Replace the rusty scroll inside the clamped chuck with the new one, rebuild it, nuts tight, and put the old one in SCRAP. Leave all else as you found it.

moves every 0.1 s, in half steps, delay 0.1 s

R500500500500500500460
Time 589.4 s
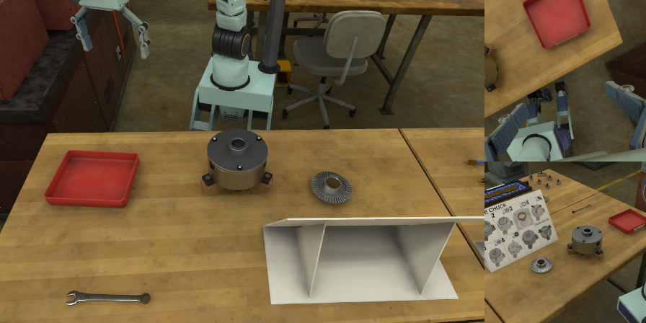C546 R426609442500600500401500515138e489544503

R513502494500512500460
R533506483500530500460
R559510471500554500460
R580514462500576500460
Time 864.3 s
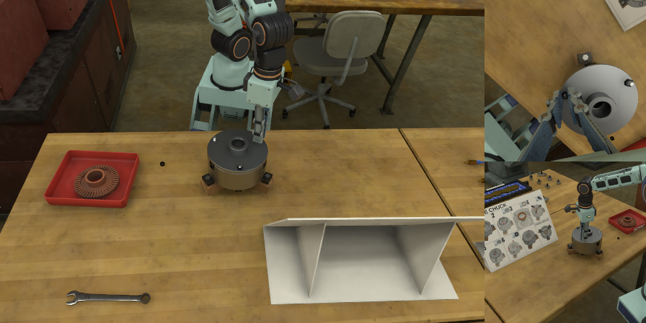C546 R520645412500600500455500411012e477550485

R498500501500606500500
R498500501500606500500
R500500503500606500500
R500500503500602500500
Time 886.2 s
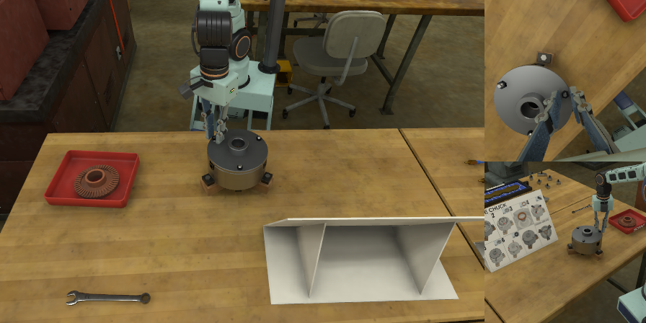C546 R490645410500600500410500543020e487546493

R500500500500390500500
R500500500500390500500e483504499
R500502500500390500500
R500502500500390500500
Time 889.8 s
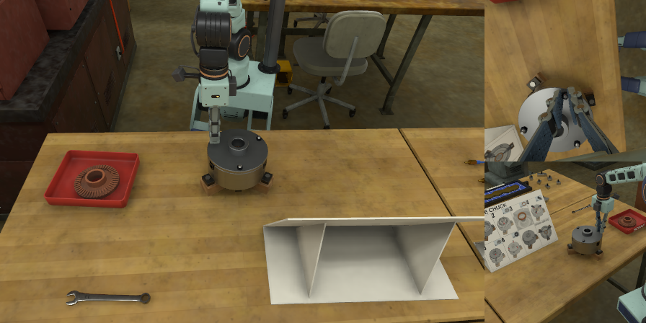C546 R490645410500600500497500600012e490546493

R503498500500610500500
R503498500500610500500
R503498500500610500500e498500501
R503498500500604500510
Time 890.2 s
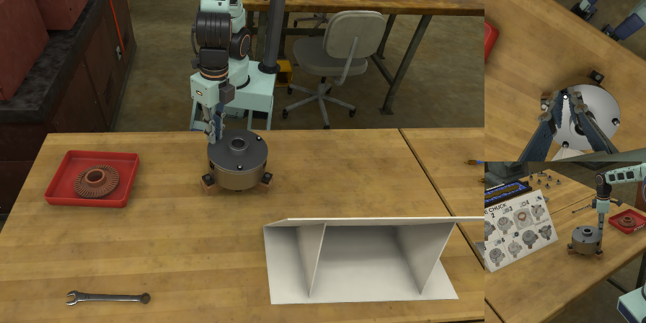C546 R490645410500600500572500570012e491546493

R501498502499568498508
R500498500500526500500
R500500500500506500500
hold
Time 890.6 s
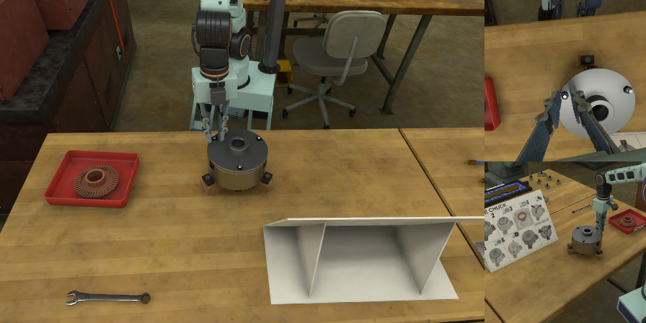C546 R490645410500600500597500526020e491546493

hold
hold
hold
hold
R500500500500456500500
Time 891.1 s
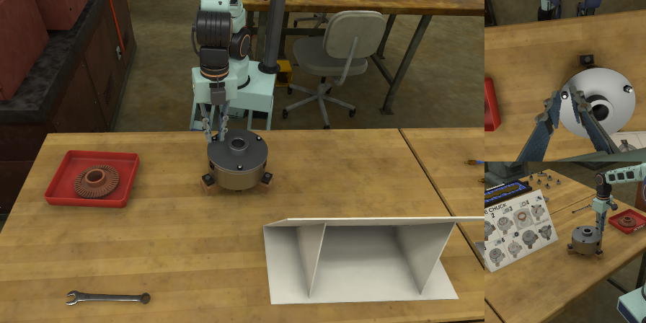C546 R490645410500600500597500525020e491546493

R500500500500414500500
R498500501500396500500
R497500500500396500500
R500500500500396500500
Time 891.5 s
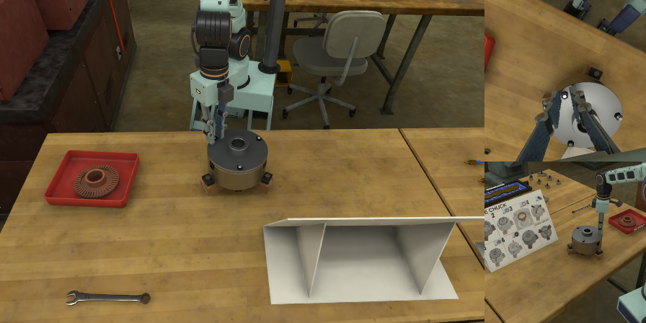C546 R490645410500600500565500576020e490546493

R500500500500396500500
R500500500500398500500
R500502500500396500500
R500502500500394500500e487502500
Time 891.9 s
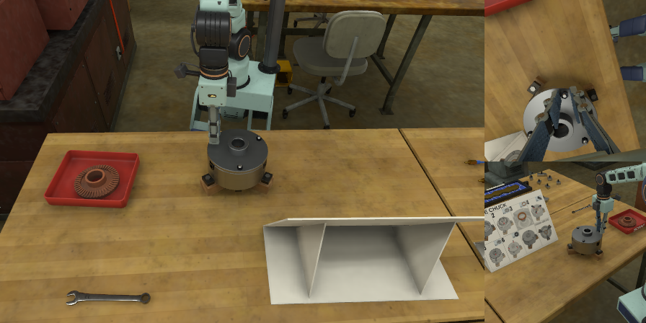C546 R490645410500600500493500600020e490546493

R500500500500396500500
R500498500498396501500
R502500499498396501500
R500500500501396502500
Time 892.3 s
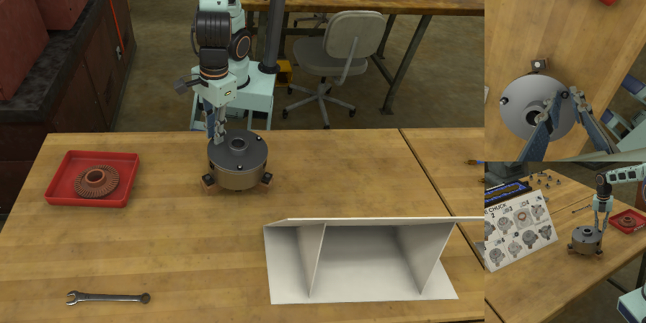C546 R490645410500600499425500566020e488546493

R498500501501396502500
R500500500500396500500
R500500500500396500500e483502499
R500500500500398500500
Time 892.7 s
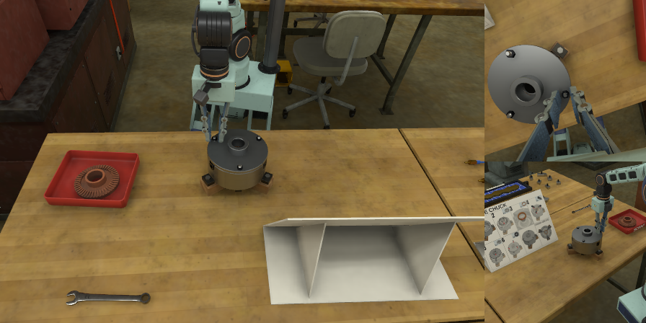C546 R490645410500600500400500494020e486546493

R500500500500396500500
R500500500500396500500
R500500500501396502500
R500500500501396502500
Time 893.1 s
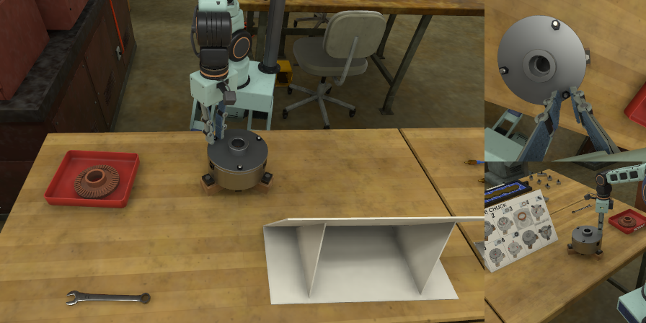C546 R490645410500600500433500426020e483547493

R500500500500396500500e476506499
R500500500500396500500
R498500501500396500500
R502502499500396500500
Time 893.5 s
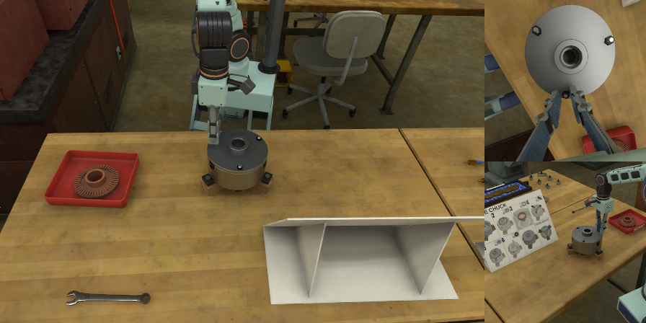C546 R490645410500600500505500400020e479548493

R500502500500398500500
R500500500500396500500e459512495
R500500500500402500488
R500500500500442500500
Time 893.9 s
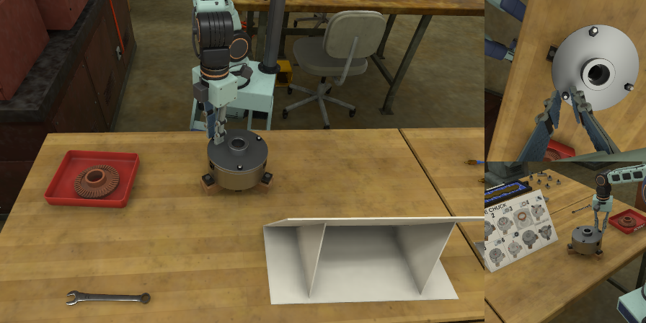C546 R490645410500600500574500433020e472549492

R500500500500492500500
R500500500500548500500
R500500500500590500500
R500500500500608500495
